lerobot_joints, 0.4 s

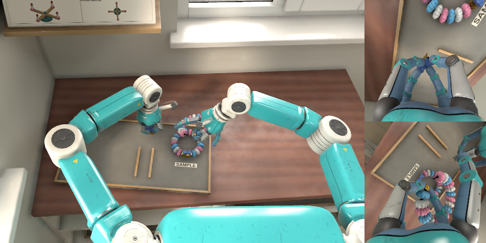R joints 86 22 -57 86 92 -75 86, 443 95 164, -4 52 -85, 99 -11 -11, 5, tips 0 -8 122, 74 0 122, 0 10 123, -75 0 122. L joints 83 57 -72 91 -87 88 -69, 516 251 97, 1 0 -100, -50 -87 -1, 26, tips 0 19 123, 10 0 122, 0 -21 122, -11 0 122. Torso joints 367. Base. Camera -138 196 1080, 57 -5 -82, -3 -100 4
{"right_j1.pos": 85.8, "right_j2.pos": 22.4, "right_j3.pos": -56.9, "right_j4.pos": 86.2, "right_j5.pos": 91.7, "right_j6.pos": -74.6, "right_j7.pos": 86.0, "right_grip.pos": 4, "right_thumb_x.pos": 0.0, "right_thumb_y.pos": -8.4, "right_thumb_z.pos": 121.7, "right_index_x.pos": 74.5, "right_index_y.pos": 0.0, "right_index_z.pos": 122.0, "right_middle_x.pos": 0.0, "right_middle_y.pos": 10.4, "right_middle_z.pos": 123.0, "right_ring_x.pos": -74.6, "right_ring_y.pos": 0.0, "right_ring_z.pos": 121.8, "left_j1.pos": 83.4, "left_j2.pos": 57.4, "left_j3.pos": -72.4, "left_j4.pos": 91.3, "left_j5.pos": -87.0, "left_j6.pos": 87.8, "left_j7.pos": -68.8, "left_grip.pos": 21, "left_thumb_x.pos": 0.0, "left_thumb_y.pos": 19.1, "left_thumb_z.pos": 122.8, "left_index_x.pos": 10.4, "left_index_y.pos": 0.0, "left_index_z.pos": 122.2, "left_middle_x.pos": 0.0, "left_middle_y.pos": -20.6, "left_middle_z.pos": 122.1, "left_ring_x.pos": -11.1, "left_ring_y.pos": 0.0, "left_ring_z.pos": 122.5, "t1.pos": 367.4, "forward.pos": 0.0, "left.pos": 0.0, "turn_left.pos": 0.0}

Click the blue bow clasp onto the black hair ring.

{"right_j1.pos": 85.8, "right_j2.pos": 22.5, "right_j3.pos": -56.9, "right_j4.pos": 86.6, "right_j5.pos": 91.6, "right_j6.pos": -74.5, "right_j7.pos": 86.4, "right_grip.pos": 0, "right_thumb_x.pos": 0.0, "right_thumb_y.pos": -2.6, "right_thumb_z.pos": 118.5, "right_index_x.pos": 74.8, "right_index_y.pos": 0.0, "right_index_z.pos": 121.7, "right_middle_x.pos": 0.0, "right_middle_y.pos": -2.6, "right_middle_z.pos": 116.0, "right_ring_x.pos": -75.0, "right_ring_y.pos": 0.0, "right_ring_z.pos": 122.1, "left_j1.pos": 83.3, "left_j2.pos": 57.6, "left_j3.pos": -72.4, "left_j4.pos": 91.8, "left_j5.pos": -87.0, "left_j6.pos": 87.8, "left_j7.pos": -68.0, "left_grip.pos": 9, "left_thumb_x.pos": 0.0, "left_thumb_y.pos": 12.6, "left_thumb_z.pos": 120.7, "left_index_x.pos": 3.8, "left_index_y.pos": 0.0, "left_index_z.pos": 118.6, "left_middle_x.pos": 0.0, "left_middle_y.pos": -12.0, "left_middle_z.pos": 118.6, "left_ring_x.pos": -3.9, "left_ring_y.pos": 0.0, "left_ring_z.pos": 118.6, "t1.pos": 367.4, "forward.pos": -1.3, "left.pos": -1.1, "turn_left.pos": 1.0}
